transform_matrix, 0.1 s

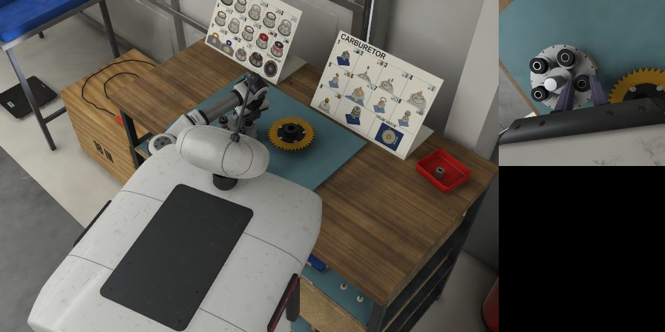R 766 262 101, 23 28 -93, 77 -63 0, 29. Base. Camera -473 -418 1447, 58 32 -75, 44 -90 -4
matrix: 0.589 0.775 0.230 0.766 0.723 -0.632 0.278 0.262 0.361 0.002 -0.933 0.101; gripper: 0.029
base: 0.000 0.000 0.000

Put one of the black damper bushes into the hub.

matrix: 0.589 0.775 0.229 0.766 0.723 -0.632 0.278 0.262 0.360 0.002 -0.933 0.093; gripper: 0.044
